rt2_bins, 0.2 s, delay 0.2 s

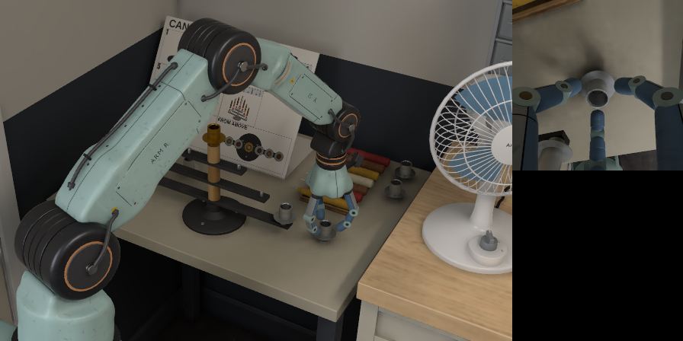R 522 -185 42, 1 0 -100, -71 -70 0, 43, tips 0 -29 146, 26 15 146, -25 14 146. Base. Camera -716 -675 1039, 74 39 -55, 48 -88 2

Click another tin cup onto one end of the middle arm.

0 128 128 128 128 128 128 180 128 130 128 127 127 128 130 127 128 128 128 128
